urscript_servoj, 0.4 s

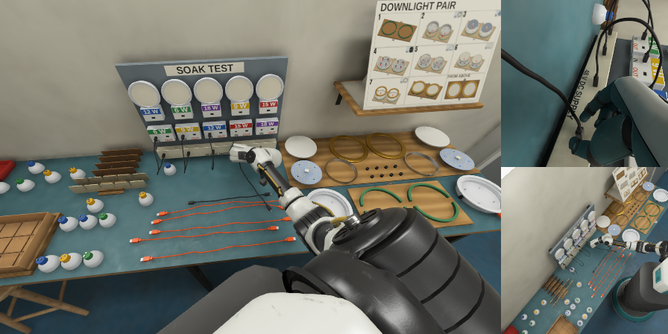R joints 16 22 75 54 -33 -103, 607 -380 53, 73 -39 -56, 50 87 4, 12, tips 16 28 125, 15 66 125, 6 44 74, -10 40 66, -22 39 60. Torso joints 438. Base. Head -36 50. Camera 55 -50 717, 52 -38 -77, -59 -81 0
servoj([0.2731, 0.3850, 1.3156, 0.9473, -0.5681, -1.7943])
rq_move(224)
set_thumb([0.016, 0.028, 0.125])
set_index([0.015, 0.066, 0.125])
set_middle([0.006, 0.044, 0.074])
set_ring([-0.010, 0.040, 0.066])
set_little([-0.022, 0.039, 0.060])
set_torso([0.438])
set_base([0.000, 0.000, 0.0000])
set_head([-0.6288, 0.8680])

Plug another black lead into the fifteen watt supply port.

servoj([0.2709, 0.3850, 1.3158, 0.9485, -0.5668, -1.7948])
rq_move(243)
set_thumb([0.015, 0.034, 0.125])
set_index([0.015, 0.063, 0.126])
set_middle([0.006, 0.043, 0.074])
